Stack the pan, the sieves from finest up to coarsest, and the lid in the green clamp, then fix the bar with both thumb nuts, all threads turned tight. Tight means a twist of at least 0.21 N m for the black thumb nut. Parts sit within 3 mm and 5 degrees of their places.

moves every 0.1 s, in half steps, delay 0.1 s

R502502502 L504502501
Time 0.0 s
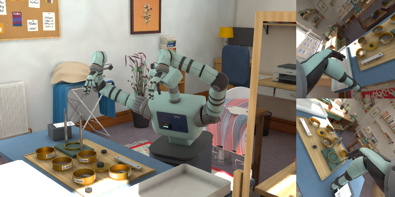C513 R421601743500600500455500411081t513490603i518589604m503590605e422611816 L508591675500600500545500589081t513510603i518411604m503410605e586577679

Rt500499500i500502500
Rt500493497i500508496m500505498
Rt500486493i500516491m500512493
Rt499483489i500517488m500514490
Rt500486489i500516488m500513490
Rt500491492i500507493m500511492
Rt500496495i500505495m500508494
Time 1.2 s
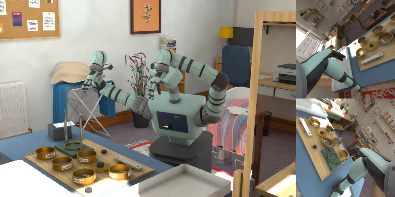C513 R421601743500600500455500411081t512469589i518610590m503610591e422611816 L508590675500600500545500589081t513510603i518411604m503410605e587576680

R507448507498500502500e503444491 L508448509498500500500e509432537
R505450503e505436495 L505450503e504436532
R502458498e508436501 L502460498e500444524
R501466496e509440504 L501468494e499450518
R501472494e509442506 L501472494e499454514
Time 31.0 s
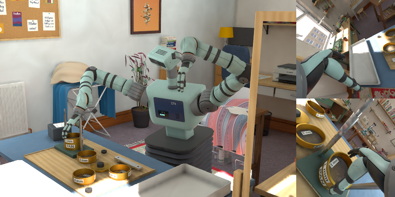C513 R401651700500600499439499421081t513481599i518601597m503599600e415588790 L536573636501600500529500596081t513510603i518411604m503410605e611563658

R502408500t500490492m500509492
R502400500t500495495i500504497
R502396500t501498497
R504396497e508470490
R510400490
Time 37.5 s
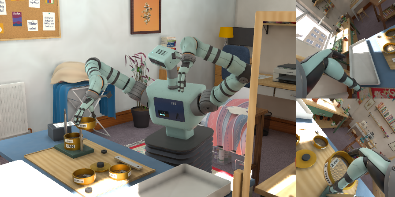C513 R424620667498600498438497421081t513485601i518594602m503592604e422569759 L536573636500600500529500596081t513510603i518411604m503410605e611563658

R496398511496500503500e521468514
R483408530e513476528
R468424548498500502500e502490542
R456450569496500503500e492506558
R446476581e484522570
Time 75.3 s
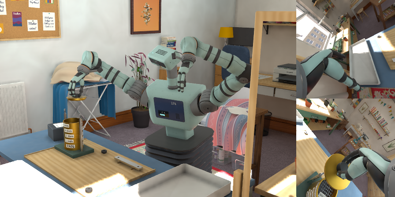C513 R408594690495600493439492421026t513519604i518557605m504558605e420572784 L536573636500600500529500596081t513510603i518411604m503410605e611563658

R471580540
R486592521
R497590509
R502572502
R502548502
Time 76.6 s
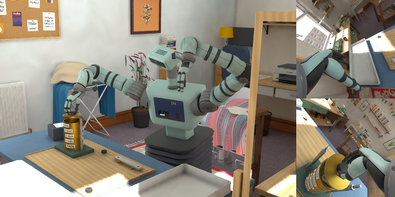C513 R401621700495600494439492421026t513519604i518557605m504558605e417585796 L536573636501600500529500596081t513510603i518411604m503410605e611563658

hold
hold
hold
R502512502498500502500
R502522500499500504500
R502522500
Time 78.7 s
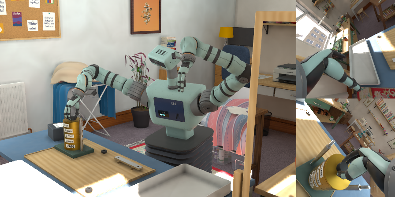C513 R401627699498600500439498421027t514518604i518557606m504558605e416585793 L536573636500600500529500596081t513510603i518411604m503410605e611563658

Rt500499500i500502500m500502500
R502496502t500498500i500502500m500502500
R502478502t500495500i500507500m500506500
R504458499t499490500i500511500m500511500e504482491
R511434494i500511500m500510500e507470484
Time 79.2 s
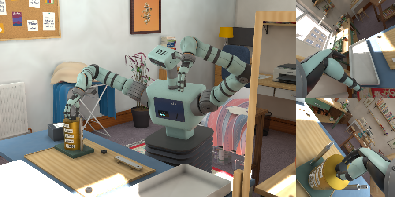C513 R401625700498600499439498421034t513515604i518561606m504562605e417584793 L536573636501600500529500596081t513510603i518411604m503410605e611563658

R524422487500502500500
R548436473
R572462458500504500500
R582486450500504500500
R586504448500504500500
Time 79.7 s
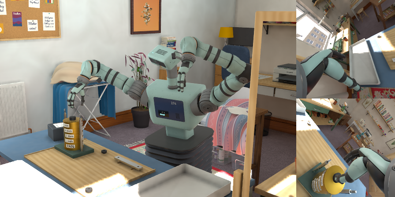C513 R410608693498600500437498422053t512507604i518572606m504572605e418576786 L536573636501600500529500596081t513510603i518411604m503410605e611563658

R586520450500504498500e520454431
R585532452500504498500
R579544455500504500500
R575554456500506498500
R572558458
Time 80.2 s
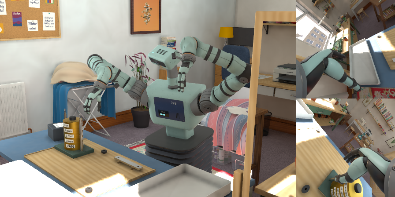C513 R433614679498600500434499425053t512507604i518572606m504572605e423565767 L536573636501600500529500596081t513510603i518411604m503410605e611563658

R570562459498504498500
R568564461498504500500
R568564461498504500500
R568562461498504498500
R568562461500504498500e550504420
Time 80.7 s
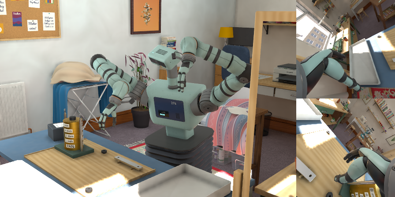C513 R453631667498600500430499428053t512507604i518572606m504572605e432563744 L536573636500600500529500596081t513510603i518411604m503410605e611563658

R568564461500504498500
R566564462498504498500
R561564465
R550564471498502500500
R529556482
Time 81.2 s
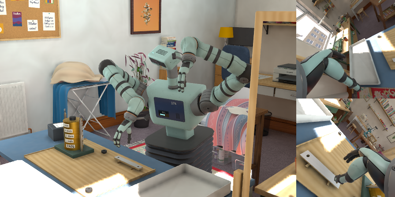C513 R471649656500600500428500431053t512507604i518572606m504572605e446568721 L537573635500600500529500596081t513510603i518411604m503410605e611563658

R511542496
R502524502500500498500
hold
hold
hold
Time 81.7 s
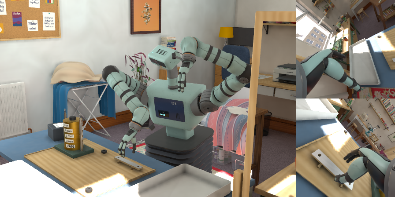C513 R475658653500600500427500431053t512507604i518572606m504572605e450574714 L536573636500600500529500596081t513510603i518411604m503410605e611563658

hold
hold
R496502503
R495502505
hold
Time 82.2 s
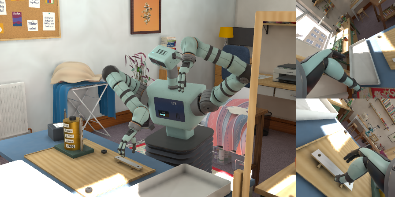C513 R475658653500600500427500431053t512507604i518572606m504572605e450574714 L537573636500600500529500596081t513510603i518411604m503410605e611563658

hold
hold
R500516502t500506500i500495500m500494500
R500532502t500512500i500489500m500489500
R500538502t500513500i500489500m500488500
R498538502t500511500i500488500m500489500
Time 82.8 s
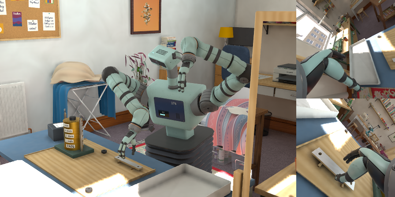C513 R475661653500600500427500431044t512511604i518568606m504567606e450576713 L537573636500600500529500596081t513510603i518411604m503410605e611563658

R498536502t500503500i500494500m500494500
R501530504498500500500t500503500i500495500m500496500
R501516504t500499500m500499500
Rt501507498i500494498m500497498
R498502502t501509498
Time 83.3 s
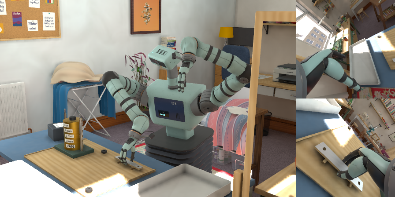C513 R475669653500600500427500431026t512519605i518557606m504557606e450581710 L537573636500600500529500596081t513510603i518411604m503410605e611563658

Rt501511497i499493498m500495498
Rt501512497
Rt501513497i499492498
Rt501513497i500491498m500495499
Rt501514497i500490498
Rt501515496m500494498
Rt501517496i500489497
Rt501518495m500494498
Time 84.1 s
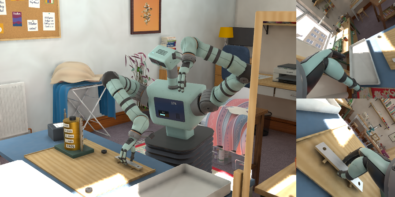C513 R475669653500600500427500431023t513520604i518556606m503556605e450581710 L537573636500600500529500596081t513510603i518411604m503410605e611563658

Rt501519495i499488496m500493498
R500498502i499487496
R500480502i499488496
R499456504t502517496i500489497m500494498
R495432507t502514496i500491497m500495498
R490416510t501513497i500492498
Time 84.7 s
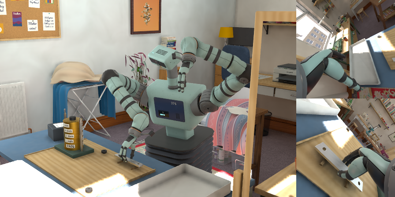C513 R475664653500600500427500432023t512520604i518555605m503556605e450578712 L537573635500600500529500596081t513510603i518411604m503410605e611563658

R469416522t501511497i499493498m501496499
R449426534t501511498
R436436540i499494498
R431440543t501513497i500493498
R431442545
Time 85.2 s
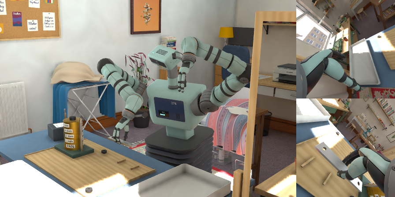C513 R465643659500600499427499431024t512520605i518556605m504556606e441565728 L537573636500600500529500596081t513510603i518411604m503410605e611563658

R431442547t501512497
R431442545
R429442545
R431442545
R431444545
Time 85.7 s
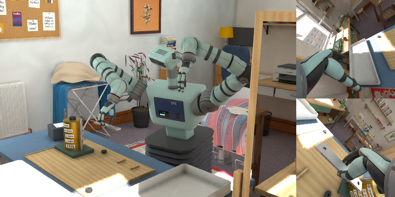C513 R446626671500600499427499431024t512520604i518556605m504556606e429562752 L537573636500600500529500596081t513510603i518411604m503410605e611563658

R427448546
R425452548t501513497i499492498m500495498
R422460551
R418470554
R416482554
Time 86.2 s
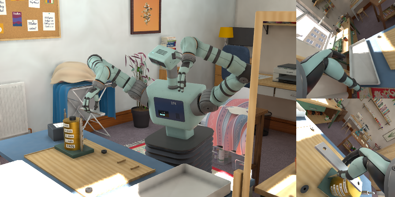C513 R426612684500600499427500431023t512520604i518556605m504556606e422567773 L536573636500600500529500596081t513510603i518411604m503410605e611563658

R416494554e492526554
R422506551
R429512545
R451522533
R475528519
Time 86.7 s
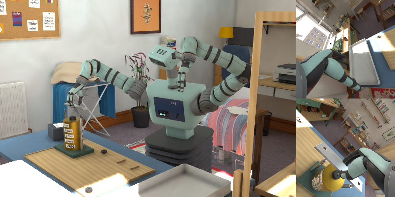C513 R404611698500600499427500431023t512520604i518556605m504556605e418577789 L536573636500600500529500596081t513510603i518411604m503410605e611563658

R491518508
hold
hold
hold
R502502502500502500500
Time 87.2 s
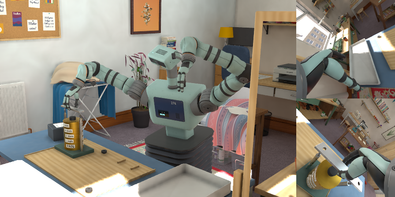C513 R400614700500600500427500431023t512520604i518556605m504556605e418580792 L536573636500600500529500596081t513510603i518411604m503410605e611563658

hold
R502506500500500502500
R502512498502498502500
R502514498502498502500
R502510500
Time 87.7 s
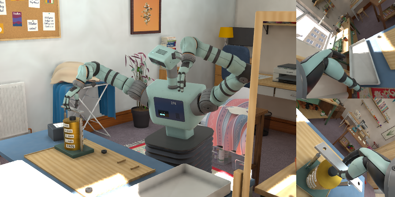C513 R400616700499600500427500432023t512520604i518556605m504556605e418580791 L536573636500600500529500596081t513510603i518411604m503410605e611563658

R502508502
R502510502
R502510502
R502510502
R502508502
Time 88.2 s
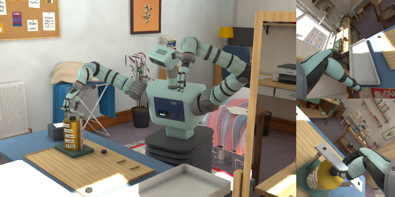C513 R400618700499600501427500431023t512520604i518556605m504556605e418580791 L536573636500600500529500596081t513510603i518411604m503410605e611563658

hold
hold
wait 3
R504500499
hold
R504500501
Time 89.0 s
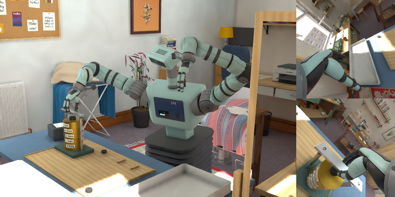C513 R400619699499600501427500431023t512520604i518556605m504556605e417580791 L536573636501600500529500596081t513510603i518411604m503410605e611563658

hold
hold
R502510502498500500500
R502518502
R502518502
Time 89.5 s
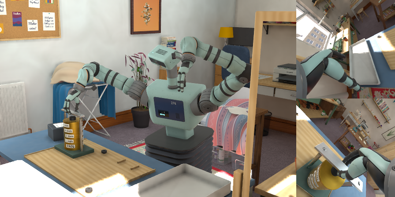C513 R400620699499600500427499431023t512520604i518556605m504556605e417580791 L536573636500600500529500596081t513510603i518411604m503410605e611563658

R502514502
R502514502500500502500
R502516502
hold
Rt501515496i500491497
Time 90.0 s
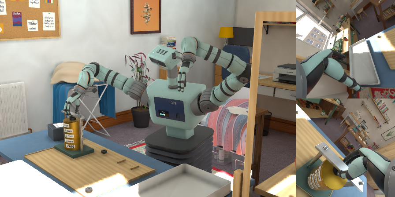C513 R401623699498600500427498431023t512520604i517556605m504556605e417581791 L537573636500600500529500596081t513510603i518411604m503410605e611563658

Rt502516495i500490497m500494498
Rt502517495
Rt502520494i500488497m500493498
R500504502t503523493i499485496m500492498
R502498502498500498500t503524492i499485495m500491497
hold
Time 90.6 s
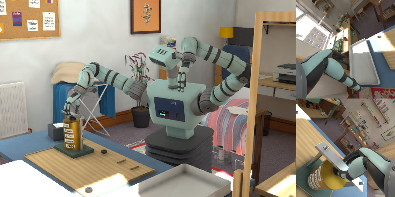C513 R401623699498600500427499431023t512521604i518556605m504556605e417581791 L536573636500600500529500596081t513510603i518411604m503410605e611563658

R502508502t502521494i500487496m500493497
R502514502t502517495i500490497m500494498
R502518502t502514497i500492498m500495499
Rt502512497i500493498m500496499
R500516500502500500500t501511498
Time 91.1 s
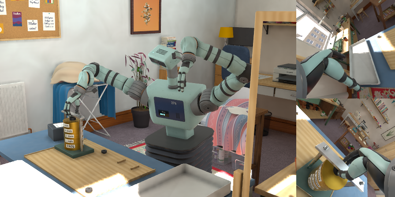C513 R401623699498600498427498431023t512521604i518556605m503556605e417582791 L537573636500600500529500596081t513510603i518411604m503410605e611563658

hold
Rt502513497i499493498m500496499
Rm500498500
R500502502
R500500502t502512497
R500500502i500494499
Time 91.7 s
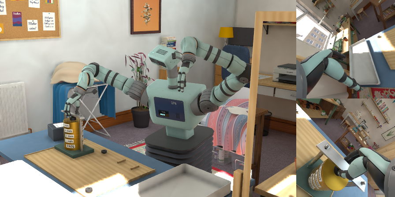C513 R401624699498600499427498431019t512522604i518554605m503554604e417582791 L536573636500600500529500596081t513510603i518411604m503410605e611563658

Rt501510498i500495499
Rt501509498i500496499
Rt501505499i500498499m500500501
Rt500501500i500499500m500501500
Ri500499500m500501500
Rt500500499i500499500
Rt500499500i500501500m500501500
R502500502t500499500i500502500m500502500
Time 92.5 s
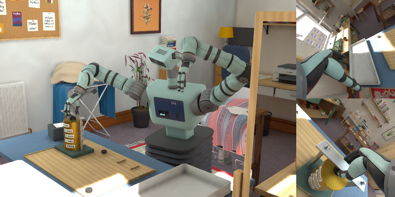C513 R401624699498600499427498431022t512520604i518555605m503555605e417582791 L536573636500600500529500596081t513510603i518411604m503410605e611563658

Rt500498500i500503500m500503500
Rt500495500i500507500m500507500
Rt500494500i500507500m500507500
Rt500496500m500507500
Rm500503500
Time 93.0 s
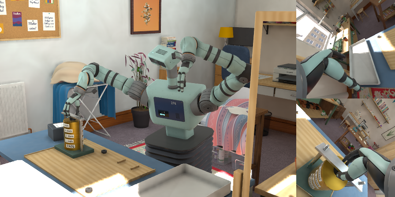C513 R401624699498600499427498431035t512515604i518563606m503562605e417582791 L536573636500600500529500596081t513510603i518411604m503410605e611563658

hold
R500500502
R500496502
R500494502
R502494502
hold
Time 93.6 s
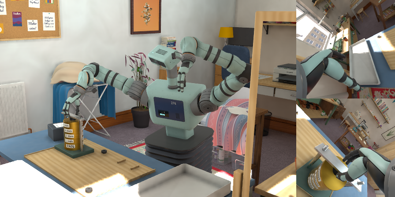C513 R400623700498600499427498431038t512514604i518564606m503564605e417582791 L536573636500600500529500596081t513510603i518411604m503410605e611563658

R502500502
hold
hold
R502476502t501495500i499506500m500505500
R508452501500496500500t501491500i499509500m500509500
R533438494500486500500
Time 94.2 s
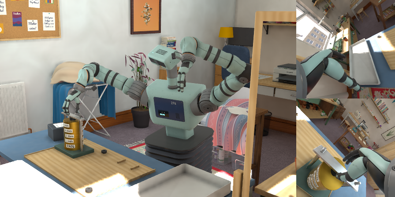C513 R401618700499600499428498431042t513512604i518567606m503567605e417581791 L536573636501600500529500596081t513510603i518411604m503410605e611563658

R557438490500478500500t500495500
R575460486500472500500e510474488
R587486484500466500500
R591500484500464500500
R590504482502464500500
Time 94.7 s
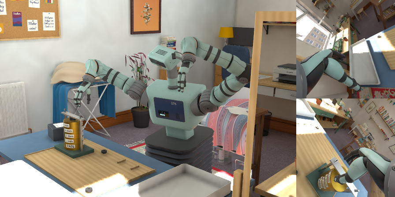C513 R419608696498600499447498415055t513505604i517573606m503573605e419577790 L536573636500600500529500596081t513510603i518411604m503410605e611563658

R585510485502464498500
R577518486500462498500
R563534489500462498500
R547548491500464498500
R530564495500464498500
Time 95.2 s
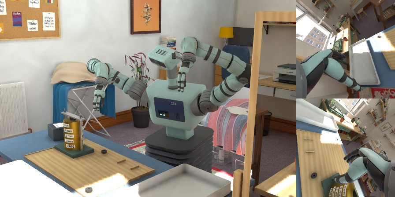C513 R439613692499600499479499402055t513505604i517573606m503573605e419575785 L536573636500600500529500596081t513510603i518411604m503410605e611563658

R518578499500464498500e491514496
R508588501500464498500
R502592502500464498500
R500594502500464500500
R500594502500464500500
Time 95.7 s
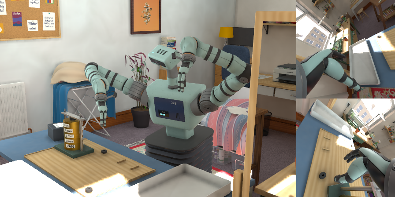C513 R442634691500600499514499401055t513505604i517573606m503573605e416580784 L536573636500600500529500596081t513510603i518411604m503410605e611563658

R500596502500468500500
R500592502500472500500
R502574502500482500500e493512475
R502550502500492500500
R502526502
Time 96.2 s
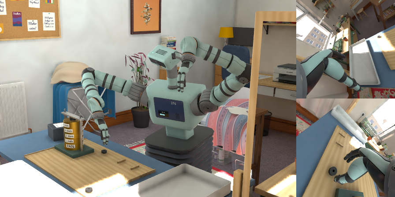C513 R442657691500600500538500407055t513505604i517573606m503573605e412587777 L536573636500600500529500596081t513510603i518411604m503410605e611563658

hold
hold
hold
R502518502t500504500i500498500m500497500
R504534501t500507500i500496500m500495500
R504540501
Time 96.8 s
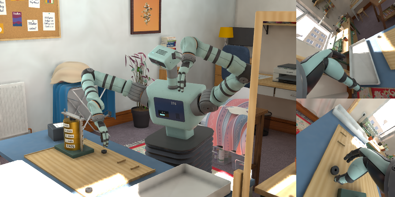C513 R442660691500600500538500408054t513506604i517572606m503573605e412588776 L536573636500600500529500596081t513510603i518411604m503410605e611563658

R502540502t500505500i500496500m500495500
R502536502500502500500t500504500i500496500m500495500
R504530501t500504500i500495500m500495500
R504516501t500504500i501495500m500495500
R502506502t500504500i501495500m500495500
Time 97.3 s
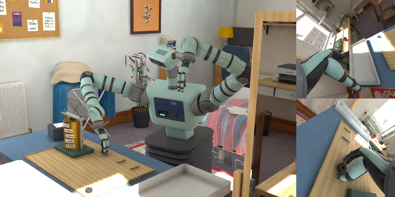C513 R442670691500600500538500407039t513514604i517566606m503565605e411592772 L536573636500600500529500596081t513510603i518411604m503410605e611563658

Ri500494500m500495500
Rt500504500i500494500m500495500
Ri500494500m500495500
Rt500504500i500494500m500495500
Rt500501500i500494500m500495500
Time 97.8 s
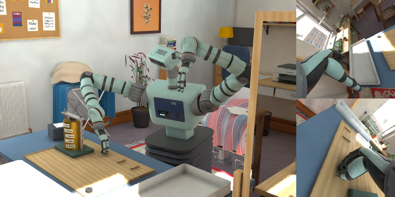C513 R442670691500600500538500407026t513519604i518558606m503558605e411592772 L536573636500600500529500596081t513510603i518411604m503410605e611563658

Rt500503499i500497499m500499499
Rt501511498i499493498m500498499
Rt501520495i499490496m501496498
Rt501521494i499488496m501494498
Rt501521494i500486496m501492498
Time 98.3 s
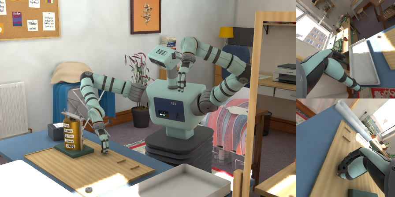C513 R442670691500600500538500407022t513520604i518555605m503556605e411592772 L536573636500600500529500596081t513510603i518411604m503410605e611563658

hold
Ri499486495m500492497
hold
hold
R502504502
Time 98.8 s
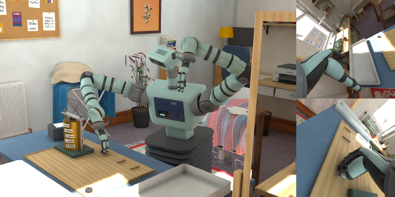C513 R442670691500600500538500407021t513521604i518553605m504555605e411592772 L536573636500600500529500596081t513510603i518411604m503410605e611563658

hold
hold
R504480501
R502452502
R500426502
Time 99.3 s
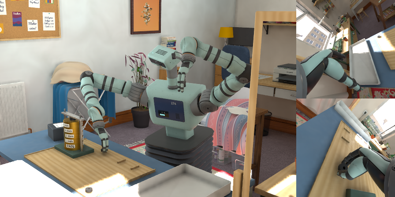C513 R442667691500600500537500407021t513521604i517553605m503555605e411591772 L536573636501600500529500596081t513510603i518411604m503410605e611563658

R497410505500504500500
R485404509500508500500
R472404513500512500500
R464406517500516500500
R460406517500518500500
